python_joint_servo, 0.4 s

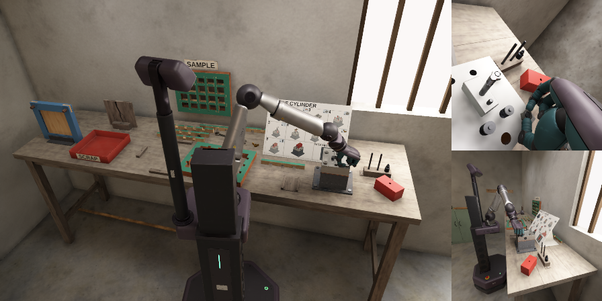R joints 34 31 -50 97 43 30 -26, 246 -524 133, 1 0 -100, 22 -97 0, 4, tips 16 35 106, 18 62 108, 6 45 62, -10 42 56, -22 41 51. Torso joints 593. Base. Camera -972 -184 1055, 81 13 -57, 12 -99 -5
arm.servo_j([0.588, 0.539, -0.872, 1.684, 0.756, 0.518, -0.458])
arm.gripper.move(0.004)
arm.move_thumb(0.016, 0.035, 0.106)
arm.move_index(0.018, 0.062, 0.108)
arm.move_middle(0.006, 0.045, 0.062)
arm.move_ring(-0.010, 0.042, 0.056)
arm.move_little(-0.022, 0.041, 0.051)
torso.move(0.593)
base.move(0.000, 0.000, 0.000)

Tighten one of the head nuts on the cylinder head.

arm.servo_j([0.546, 0.562, -0.918, 1.684, 0.737, 0.515, -0.373])
arm.gripper.move(0.000)
arm.move_thumb(0.023, 0.064, 0.083)
arm.move_index(0.026, 0.031, 0.082)
arm.move_middle(0.006, 0.044, 0.063)
arm.move_ring(-0.011, 0.041, 0.057)
arm.move_little(-0.021, 0.040, 0.052)
